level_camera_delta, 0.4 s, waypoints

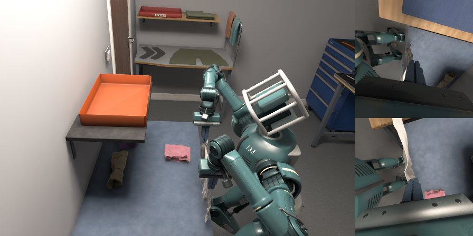R 162 719 903, 0 97 -24, -100 0 -1, 2. L 163 715 635, -2 99 13, -100 -1 -3, 2. Base. Camera 1028, 3 56 83, 100 -6 0

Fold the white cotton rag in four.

R504538500500500500499 L505537500501500499498
